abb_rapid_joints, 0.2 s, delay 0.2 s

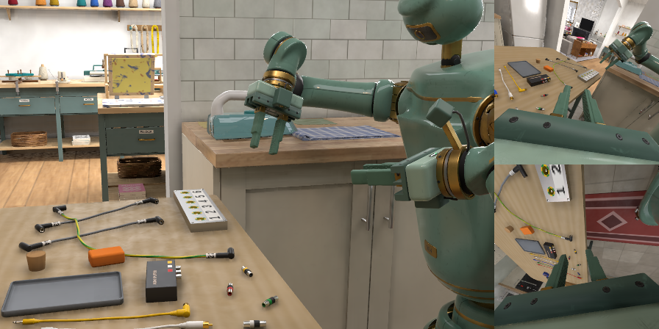R joints 111 29 -71 111 -123 100 -56, 529 -39 990, 26 40 -88, -90 -23 -37, 34. L joints 2 40 51 134 -91 85 -51, 429 306 1008, 63 -75 -18, -75 -65 8, 24. Torso joints 177. Camera 687 1070 1192, -11 -97 -21, -99 11 1
T_ROB_R: MoveAbsJ [110.8,29.2,-71.5,110.9,-122.6,99.7,-56.3], vmax, fine, tool0;
T_ROB_R: g_MoveTo 34.3;
T_ROB_L: MoveAbsJ [2.1,39.9,50.9,133.6,-91.3,85.2,-51.4], vmax, fine, tool0;
T_ROB_L: g_MoveTo 23.7;
Set_torso [176.6];

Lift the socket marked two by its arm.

T_ROB_R: MoveAbsJ [116.3,12.0,-85.9,90.0,-123.3,97.8,-88.7], vmax, fine, tool0;
T_ROB_L: MoveAbsJ [7.8,26.9,37.5,134.9,-94.9,69.3,-38.0], vmax, fine, tool0;
